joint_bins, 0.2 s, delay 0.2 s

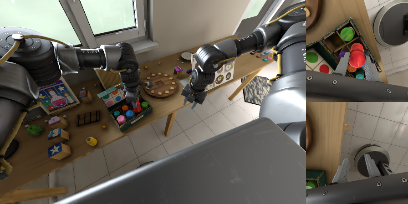R joints 109 51 -128 133 -66 -6 -138, 380 -340 139, 0 0 -100, -83 -56 0, 39. L joints 99 -11 -111 80 -68 13 -115, 492 -60 148, -1 -1 -100, -89 45 0, 36. Torso joints 733. Base. Head -20 54. Camera 119 -25 659, 55 -20 -81, -34 -94 0

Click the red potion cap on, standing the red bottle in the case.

128 128 128 128 128 128 128 90 121 127 123 123 133 124 125 0 128 128 128 128 128 128
